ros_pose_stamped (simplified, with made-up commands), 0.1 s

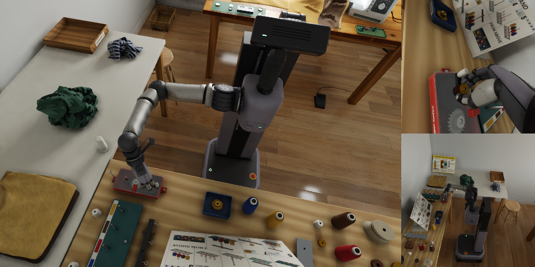R 435 -407 831, -1 1 -100, 80 61 0, 20, tips 13 23 104, 21 56 105, 5 56 105, -8 34 55. Base. Camera 761 -202 1728, -55 -3 -83, -14 99 6
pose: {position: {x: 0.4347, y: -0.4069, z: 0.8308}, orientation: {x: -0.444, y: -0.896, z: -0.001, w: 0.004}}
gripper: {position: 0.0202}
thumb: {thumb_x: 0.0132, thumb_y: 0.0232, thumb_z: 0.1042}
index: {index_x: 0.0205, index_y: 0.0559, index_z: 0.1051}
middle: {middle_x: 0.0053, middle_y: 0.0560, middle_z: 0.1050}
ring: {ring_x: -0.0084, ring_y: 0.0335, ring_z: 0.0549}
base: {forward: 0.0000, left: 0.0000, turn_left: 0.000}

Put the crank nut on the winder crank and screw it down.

pose: {position: {x: 0.4343, y: -0.4058, z: 0.8310}, orientation: {x: -0.498, y: -0.867, z: -0.001, w: 0.000}}
gripper: {position: 0.0042}
thumb: {thumb_x: 0.0132, thumb_y: 0.0292, thumb_z: 0.1022}
index: {index_x: 0.0195, index_y: 0.0549, index_z: 0.1041}
middle: {middle_x: 0.0049, middle_y: 0.0538, middle_z: 0.1048}
ring: {ring_x: -0.0084, ring_y: 0.0345, ring_z: 0.0549}
base: {forward: -0.0001, left: -0.0002, turn_left: 0.000}
